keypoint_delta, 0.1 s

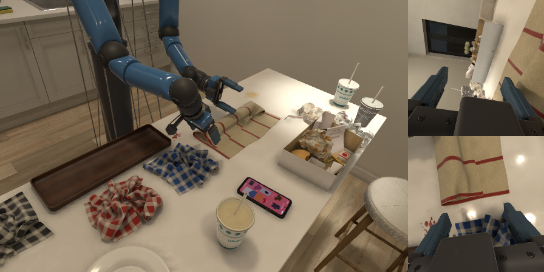R 54 549 701, 34 87 36, 73 0 -69, 94. L 171 522 885, 81 11 -58, -9 99 6, 94. Base. Camera 1560, 6 63 78, 100 -9 0

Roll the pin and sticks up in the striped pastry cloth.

R500502499501498502501498502 L500505501501499500501499500 B500500500
